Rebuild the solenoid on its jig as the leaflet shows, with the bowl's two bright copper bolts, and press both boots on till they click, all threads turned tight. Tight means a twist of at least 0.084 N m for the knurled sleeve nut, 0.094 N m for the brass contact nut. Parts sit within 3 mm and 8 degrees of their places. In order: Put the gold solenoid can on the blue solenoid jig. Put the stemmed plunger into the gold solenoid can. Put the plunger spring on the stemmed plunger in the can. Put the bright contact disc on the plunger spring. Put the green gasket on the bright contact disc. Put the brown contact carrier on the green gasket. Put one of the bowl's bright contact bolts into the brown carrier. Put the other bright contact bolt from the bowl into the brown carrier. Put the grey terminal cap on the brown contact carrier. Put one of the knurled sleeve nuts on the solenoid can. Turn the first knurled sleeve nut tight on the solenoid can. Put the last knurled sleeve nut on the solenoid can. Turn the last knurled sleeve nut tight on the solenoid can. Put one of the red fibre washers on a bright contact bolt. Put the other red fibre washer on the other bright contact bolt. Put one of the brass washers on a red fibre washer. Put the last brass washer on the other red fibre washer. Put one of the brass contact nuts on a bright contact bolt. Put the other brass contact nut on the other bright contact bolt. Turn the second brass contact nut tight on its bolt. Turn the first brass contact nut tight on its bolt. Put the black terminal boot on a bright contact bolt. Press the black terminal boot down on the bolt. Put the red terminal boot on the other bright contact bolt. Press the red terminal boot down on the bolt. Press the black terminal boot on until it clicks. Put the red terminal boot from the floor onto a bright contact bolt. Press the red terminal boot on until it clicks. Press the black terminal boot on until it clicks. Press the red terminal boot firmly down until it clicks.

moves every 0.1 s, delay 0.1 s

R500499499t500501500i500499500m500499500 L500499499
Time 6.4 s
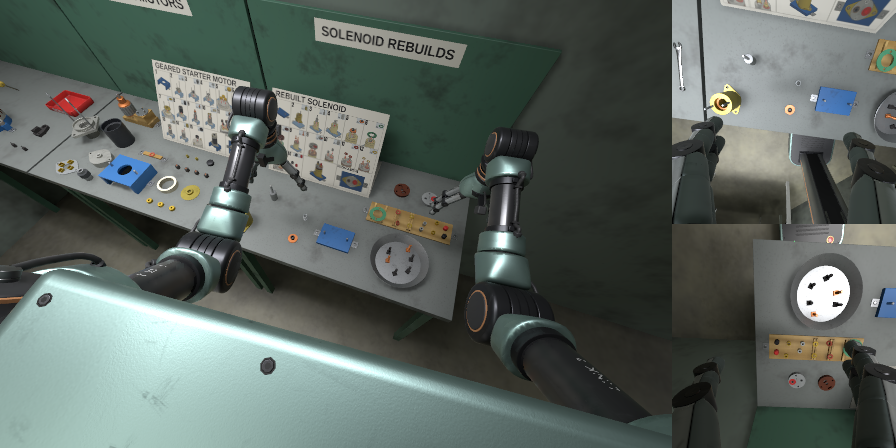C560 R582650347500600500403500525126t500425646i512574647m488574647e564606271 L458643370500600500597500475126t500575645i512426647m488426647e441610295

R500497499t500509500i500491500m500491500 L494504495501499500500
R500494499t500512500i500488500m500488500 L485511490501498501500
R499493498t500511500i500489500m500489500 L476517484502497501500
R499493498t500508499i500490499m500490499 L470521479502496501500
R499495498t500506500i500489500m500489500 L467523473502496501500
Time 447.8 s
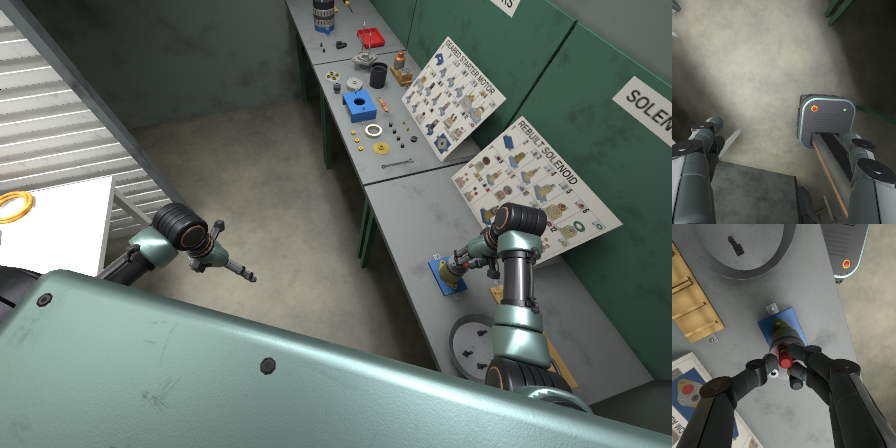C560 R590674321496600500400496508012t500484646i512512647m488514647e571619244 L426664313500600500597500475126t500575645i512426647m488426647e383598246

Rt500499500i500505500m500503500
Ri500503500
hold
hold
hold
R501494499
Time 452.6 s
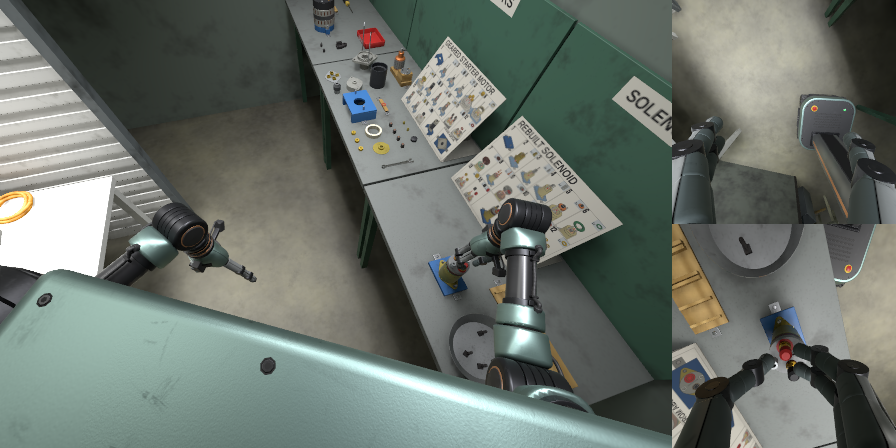C560 R590672321497600500400497502020t500481646i512518647m488518647e571619244 L426664313500600500597500475126t500575645i512426647m488426647e383598246

R500508499
R500507499
R500505499
R500502499
hold
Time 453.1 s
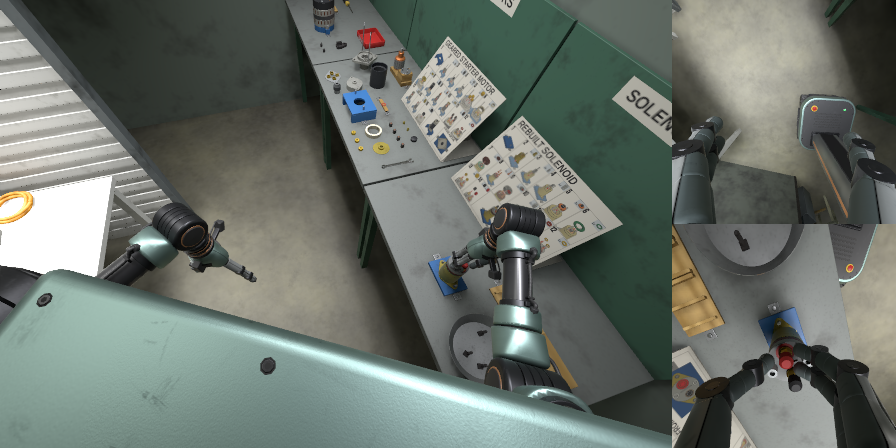C560 R590675321497600500400497502020t500481646i512518647m488518647e571619244 L426664313500600500597500475126t500575645i512426647m488426647e383598246

hold
Rt500506500i500494500m500494500
hold
Rt500506500i500494500m500494500
Rt500506499i500494499m500494499
Rt500501499i500494499m500499499
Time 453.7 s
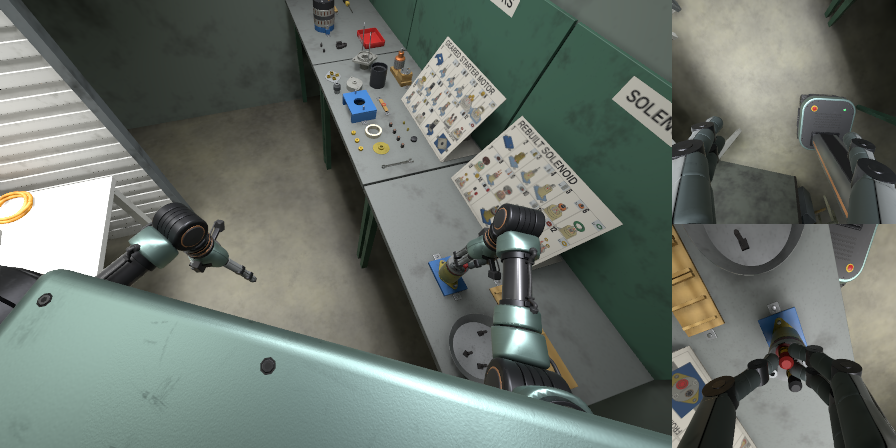C560 R590675321497600500400497502008t500487646i512512647m488513647e571619244 L426664313500600500597500475126t500575645i512426647m488426647e383598246

Ri500497499
Rt500503499i500499499m500497499
hold
hold
hold
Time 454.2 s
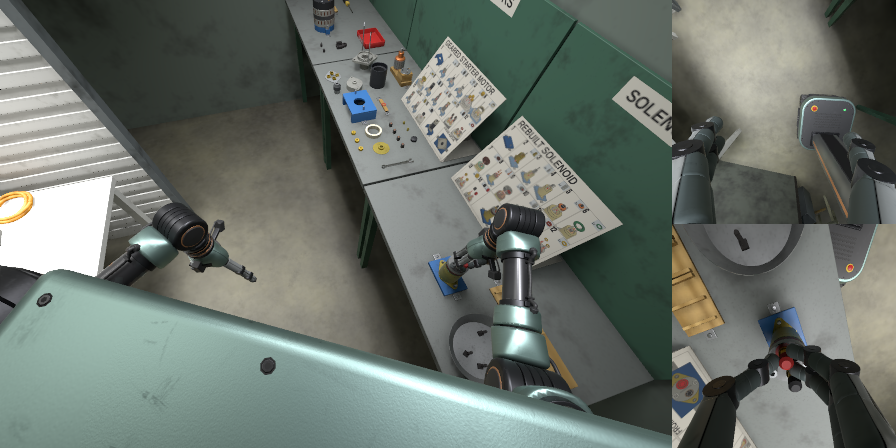C560 R590675321497600500400497502007t500487646i512511646m488512647e571619244 L426664313500600500597500475126t500575645i512426647m488426647e383598246

R501498499500499500500
R501497499
R501496499
hold
R500498498
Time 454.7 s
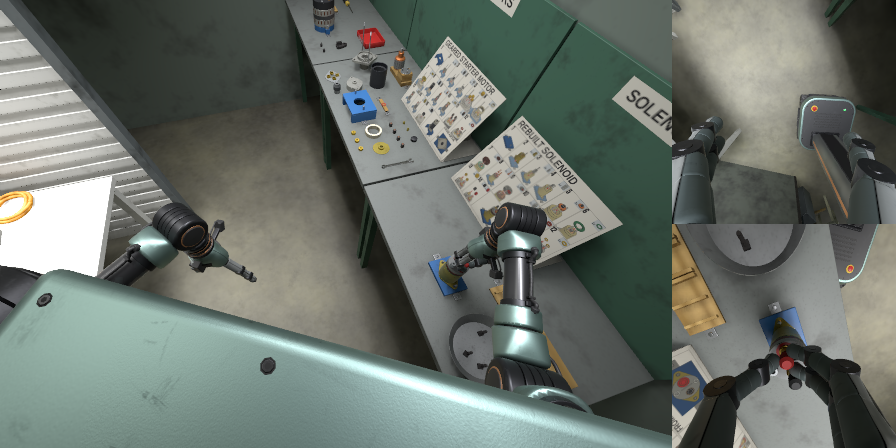C560 R590674321497600500400497501007t500487646i512511647m488513647e571619244 L426664313500600500597500475126t500575645i512426647m488426647e383598246

hold
hold
hold
R500496499t500505498i500497499m500495498
R500491499
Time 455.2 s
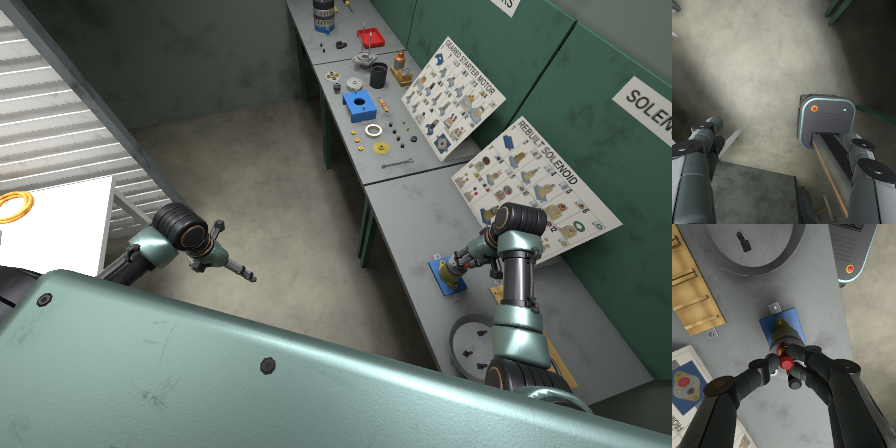C560 R590674321497600500400497501007t500487646i512511646m488512647e571619244 L426664313500600500597500475126t500575645i512426647m488426647e383598246

R501486499t500506498m500494498
R501484499i500497499
R500486499
R500489499
R501494499
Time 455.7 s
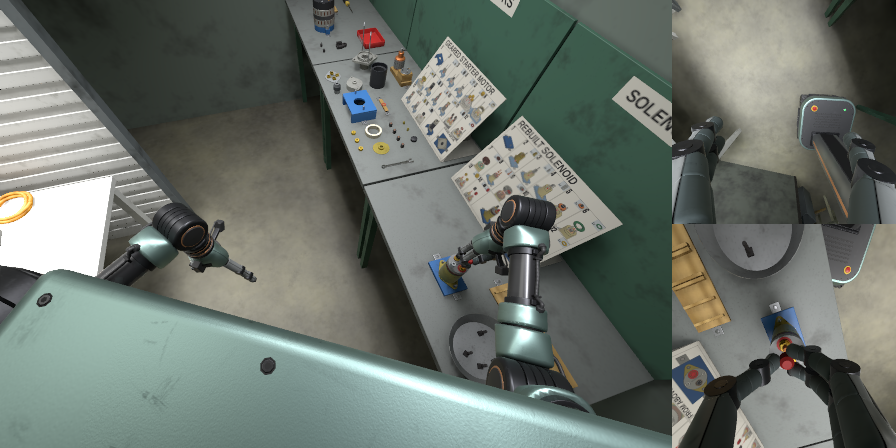C560 R590667321497600500400497501006t500488646i512511646m488512647e571619244 L426664313500600500597500475126t500575645i512426647m488426647e383598246

R501497499
hold
hold
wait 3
R500500499503502498500
R499500500507503497500
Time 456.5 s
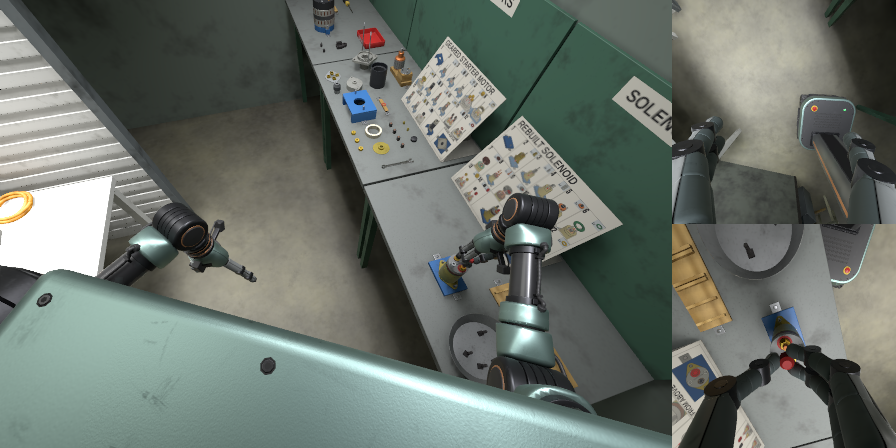C560 R590666321498600502400498502006t500488646i512511646m488512647e571619244 L426664313500600500597500475126t500575645i512426647m488426647e383598246

R498500499511505496500
R498499499515506495500
R498500499517507495500
R498500500517507495500
R499500500516507495500
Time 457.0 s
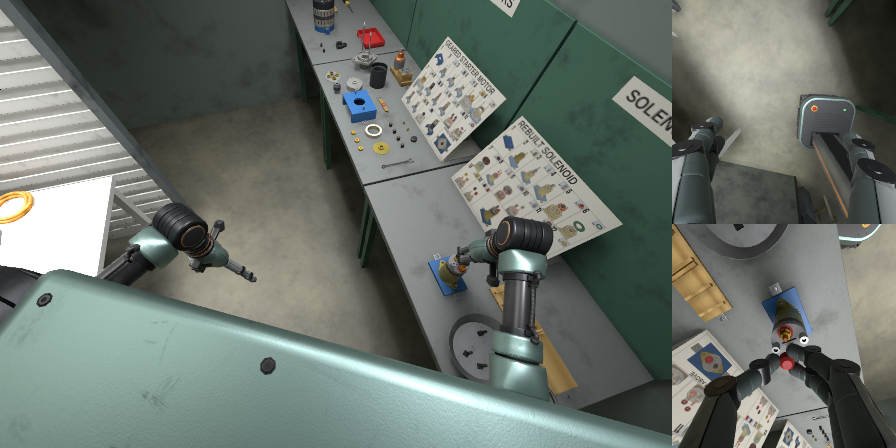C560 R589666322508596528401505514006t500488646i512511646m488512647e566623230 L426664313500600500597500475126t500575645i512426647m488426647e383598247

R499501500516506496500
R498501500517506496500
R498501500518506497500
R498501500518506497500
R499501500517506497500
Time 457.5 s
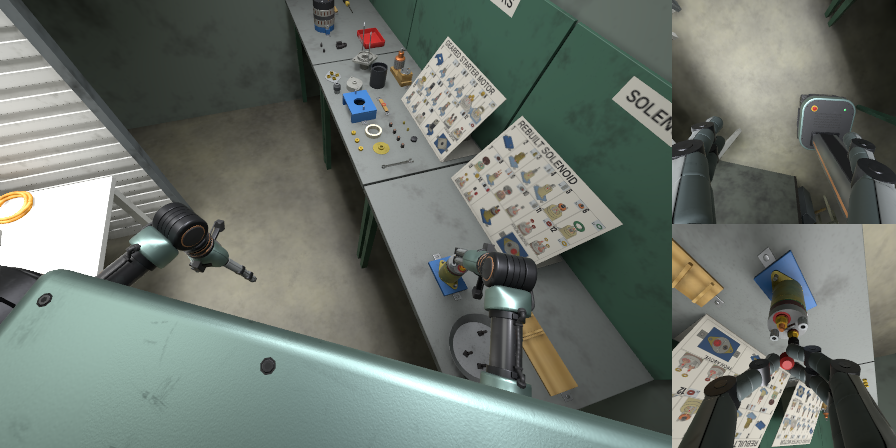C560 R588667323520581555404505527006t500488646i512511646m488512647e558623214 L426664313500600500597500475126t500575645i512426647m488426647e383598246

R499501500517505497500
R499501500516505498500
R499500500512503499500i500496499m500494498
R499499500508502499500
R500500499504501499500
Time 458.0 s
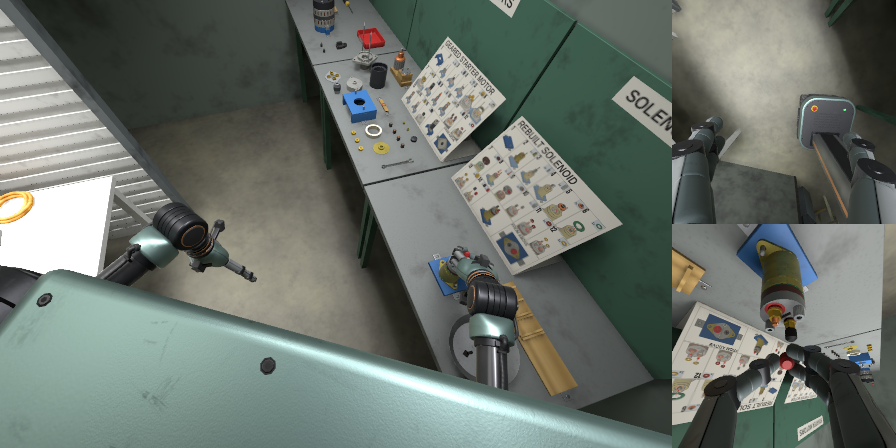C559 R588667324527565571406501535006t500488646i512510647m488512647e552622206 L426664313500600500597500475126t500575645i512426647m488426647e383598247

hold
Ri500498499
Rt500504498m500495498
hold
hold
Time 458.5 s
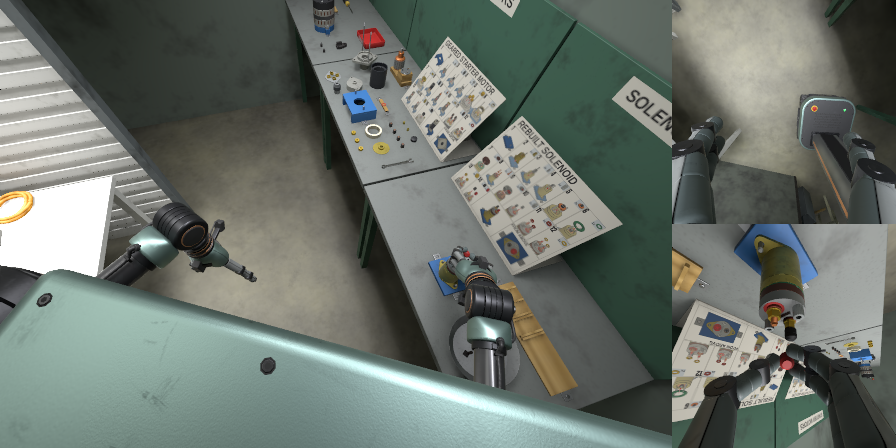C560 R588667324527564572406501535006t500488645i512510646m488512647e552622206 L426664313500600500597500475126t500575645i512426647m488426647e383598247

hold
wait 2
R501499499497499501500
R502499499493498501500t500505498
R502498499488496502500
R502498498484495502500
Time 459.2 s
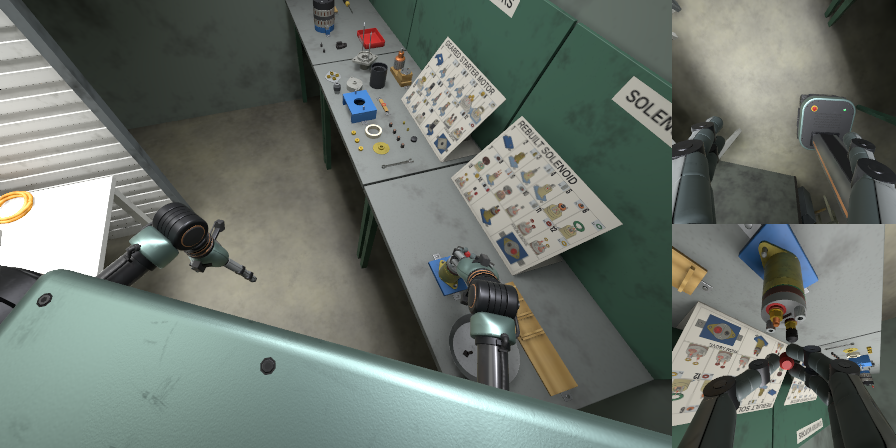C559 R588667324525570567406502533006t500488645i512510646m488512647e554622207 L426664313500600500597500475126t500575645i512426647m488426647e383598247

R502497498482495503500t500506498
R502497498482494503500
R502498498483494503500i500497499
R503498498483494504500m500494498
R503498498483494505500
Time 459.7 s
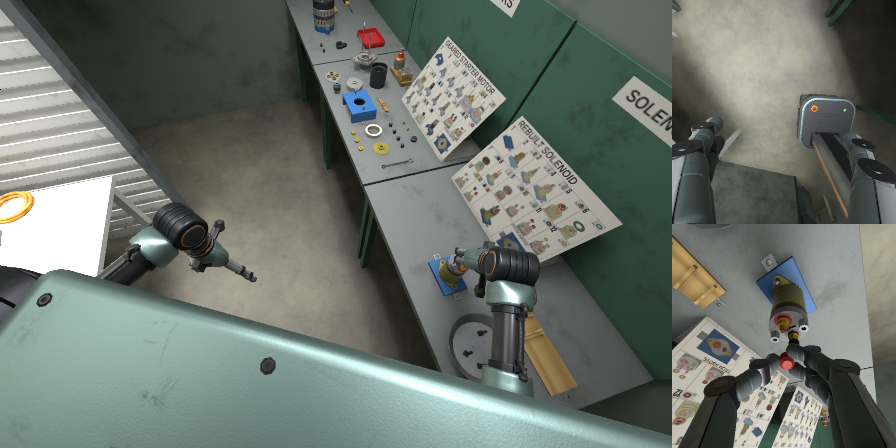C560 R589667323513591540402506519006t500488645i512511647m488512647e563623223 L426664313500600500597500475126t500575645i512426647m488426647e383598246

R502498498484493505500
R502498498484493504500
R502499497484493505500
R502499498484494505500
R503499498486494505500
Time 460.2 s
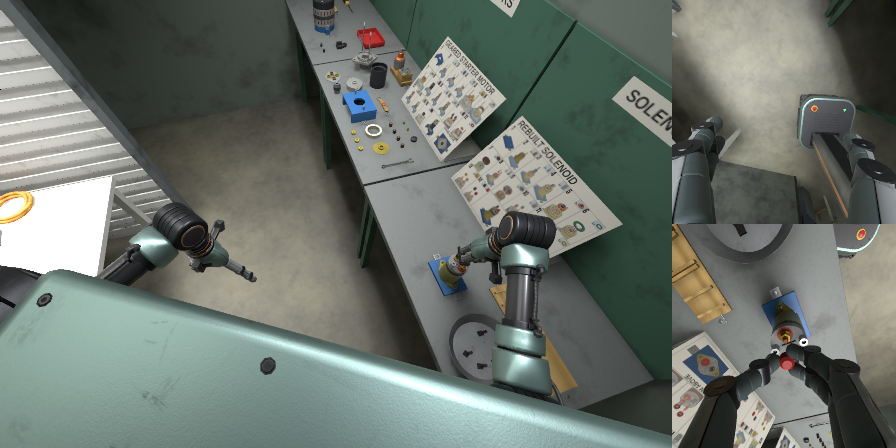C560 R590666321501599512400501506006t500488645i512511647m488512647e570621238 L426664313500600500597500475126t500575645i512426647m488426647e383598246

R502498498489495504500
R501498498493497503500
hold
hold
hold
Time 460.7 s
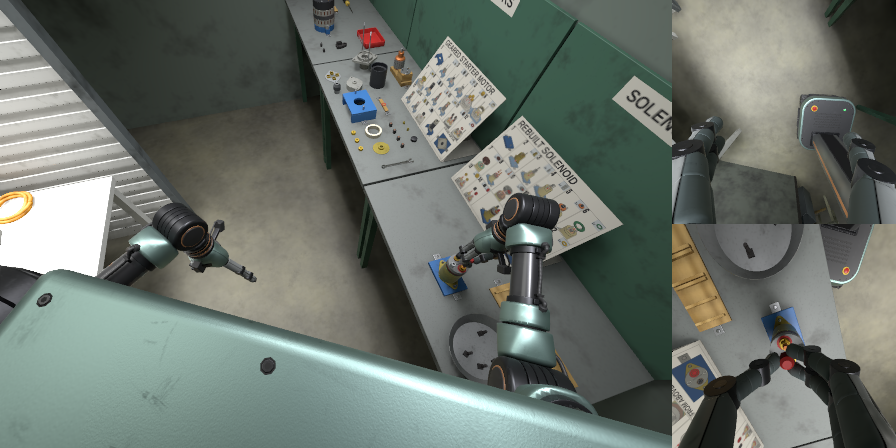C560 R590666321496600500400496501006t500488645i512511647m488512647e572619245 L426664313500600500597500475126t500575645i512426647m488426647e383598246

hold
hold
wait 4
R500505499
R500511499
R501514499
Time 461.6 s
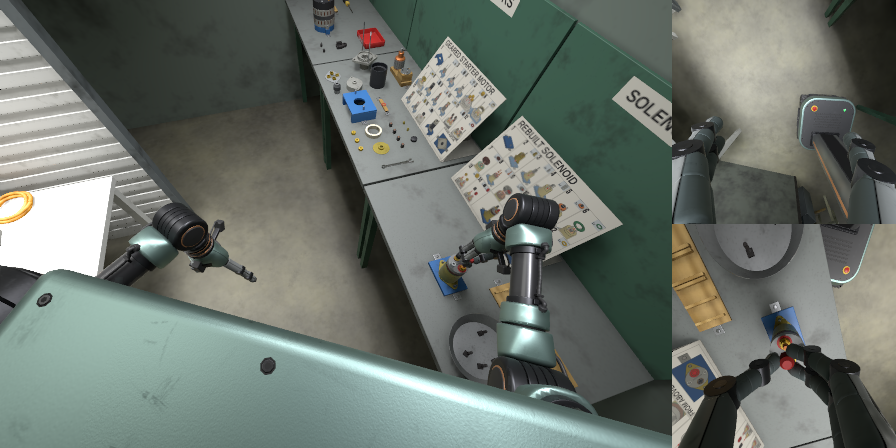C560 R590667321496600500400496501006t500488645i512511647m488512647e572619245 L426664313500600500597500475126t500575645i512426647m488426647e383598246

R501513499500500499500
R500510499
R500507499
R500506499
R500505498
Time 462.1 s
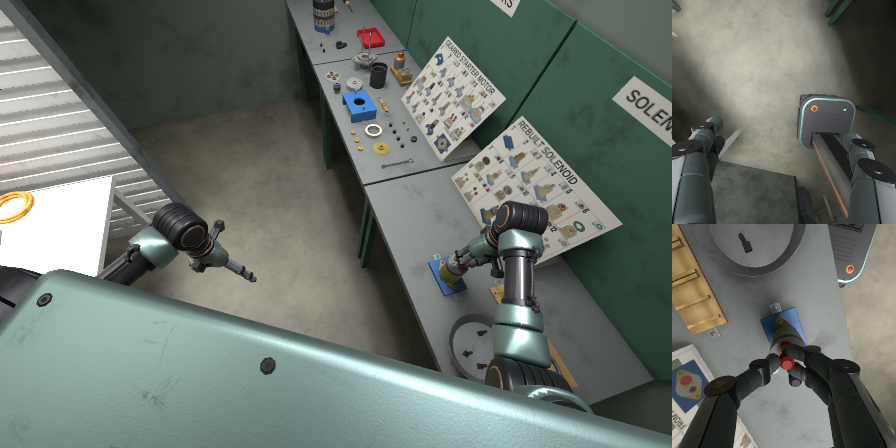C560 R590674321497600500400497501006t500488645i512510646m488512647e571619244 L426664313500600500597500475126t500575645i512426647m488426647e383598246

R500503498
hold
hold
hold
Rt500503499i500498500m500497499
Rt500501500i500499500m500499500
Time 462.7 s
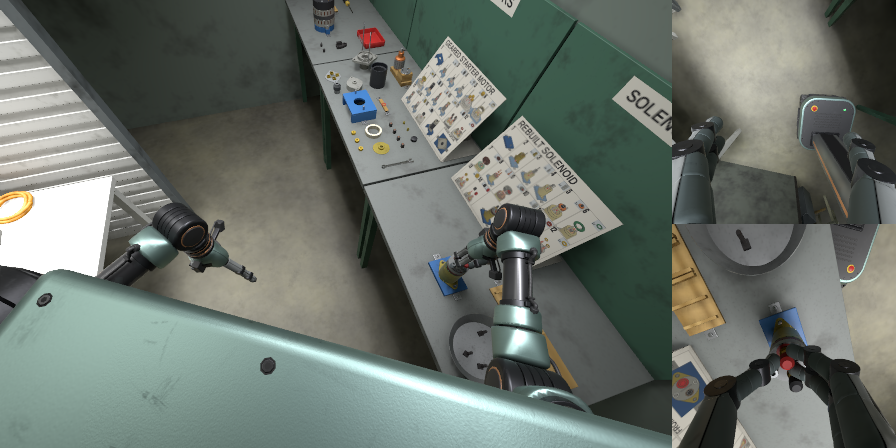C560 R590675321497600500400497501006t500488645i512511647m488512647e571619244 L426664313500600500597500475126t500575645i512426647m488426647e383598246

Rt500498500i500502500m500502500
Rt500497500i500503500m500503500
Rt500496500i500504500m500504500
Rt500496500i500505500m500504500
hold
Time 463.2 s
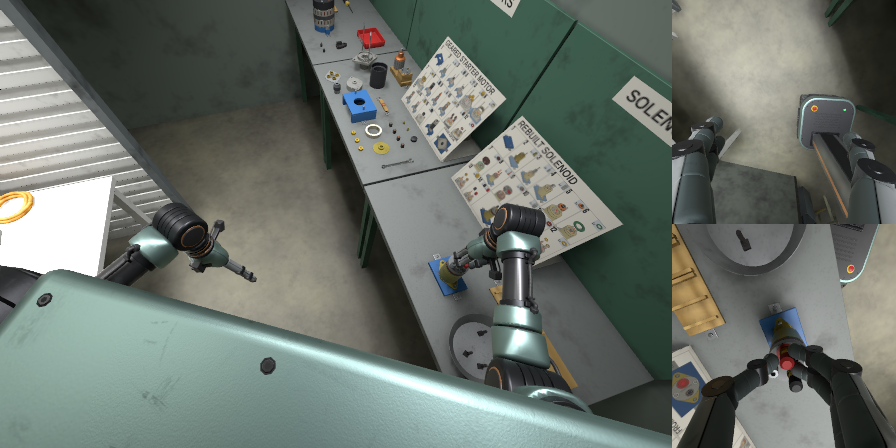C560 R590675321497600500400497501013t500484646i512514647m488516647e571619244 L426664313500600500597500475126t500575645i512426647m488426647e383598246

Rm500501500
hold
hold
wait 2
R500493499
R500487499
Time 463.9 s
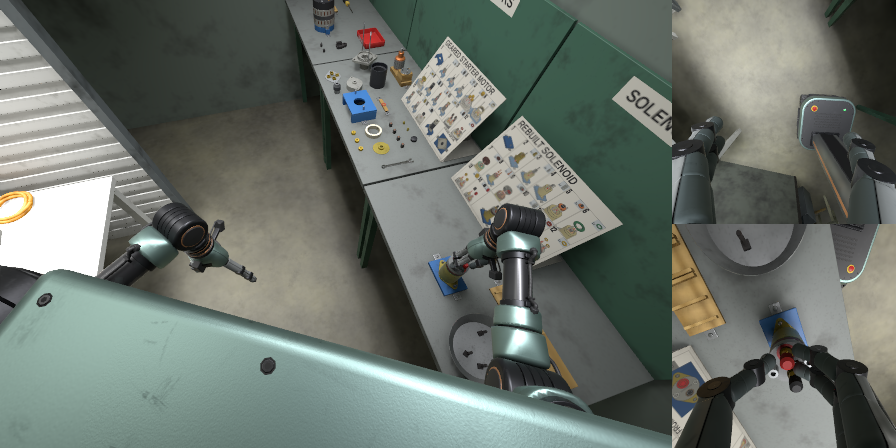C560 R590674321497600500400497501018t500482646i512517647m488517647e571619244 L426664313500600500597500475126t500575645i512426647m488426647e383598246

R497485499500500502500
R493487500500500504500
R489493500500500504500
R488500500500500505500
R492505499
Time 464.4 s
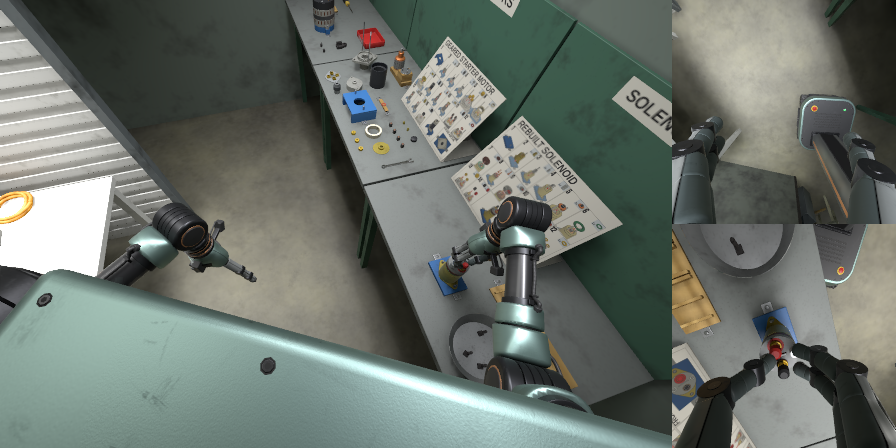C560 R586669321492600500400492501018t500482646i512517647m488517647e571619245 L426664313500600500597500475126t500575645i512426647m488426647e383598246

R498506499
R500506499
R500507499t500499500m500500499
R499507499t500498501
hold
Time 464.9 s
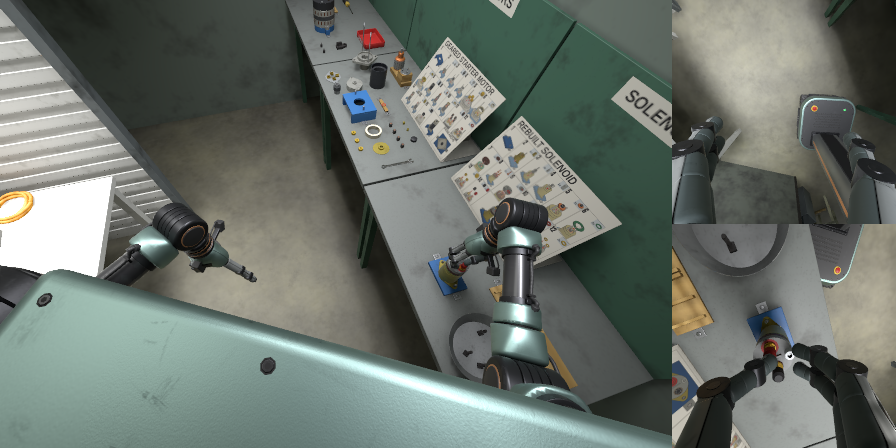C559 R585671322491600500400491501016t500484644i512517647m488517646e570619246 L426664313500600500597500475126t500575645i512426647m488426647e383598247

Rt500496502
hold
hold
R501507498t500495503
R503508498
R503509498
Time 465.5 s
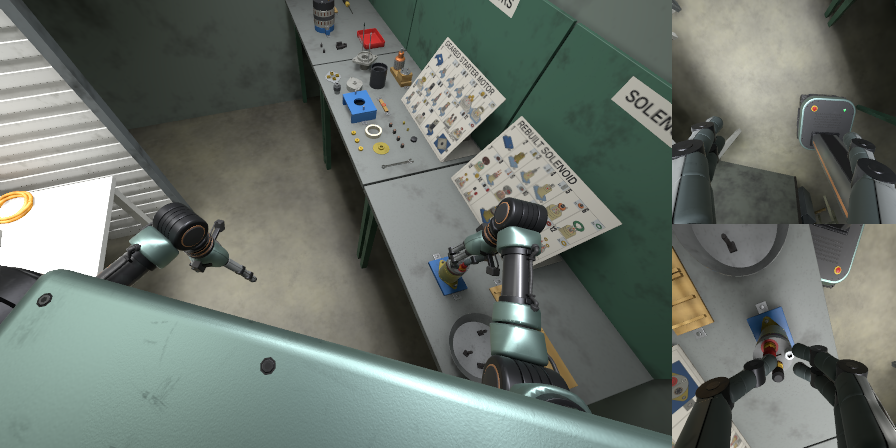C559 R586671322491600500400491501015t500485644i512517647m488517646e571619246 L426664313500600500597500475126t500575645i512426647m488426647e383598247

R503511498t500492504
R503513497t500491504
R503514497t500489504
Rt500487505
Rt500485506
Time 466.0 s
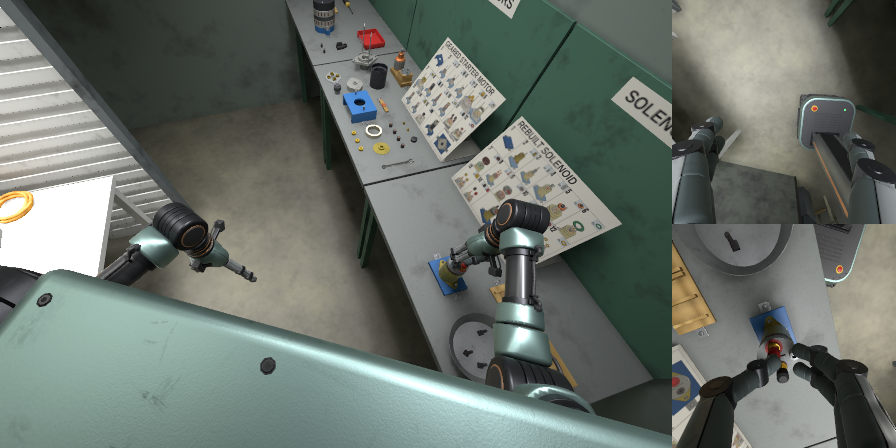C559 R587672322491600501400491501011t500489642i512517647m488517646e572619246 L427665313500600500597500475126t500575645i512426647m488426647e384598247

R501512498t500483506
Rt500482507
Rt500480507
R502514498t500479507
R503517497t500478507
R504519497t500477507
R505521497t500475508
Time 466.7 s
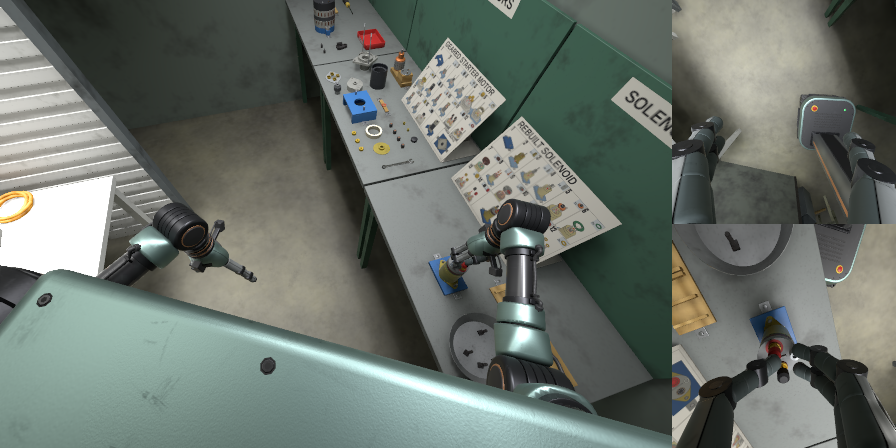C559 R588672323491600501400491501011t500489642i512517647m488517646e573619247 L427665313500600501597500475126t500575645i512426647m488426647e384598248

Rt500473508
Rt500471509
Rt500470509
Rt500468509
Rt500467509
R501516498t500466509
R499511498t500465509
